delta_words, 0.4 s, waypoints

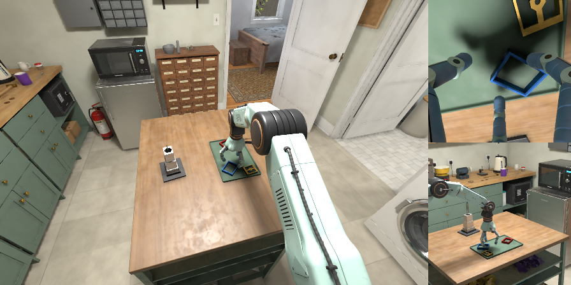R 100 671 637, 0 100 0, -52 0 -86, 78, tips 0 -47 146, 40 23 147, -41 23 147. Base. Head -15 41. Camera 718, 0 66 75, 100 0 0

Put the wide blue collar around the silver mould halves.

R right 1 down 23 away 1 tipaway 0 open 1t500500500i500500500m500500500 B500500500
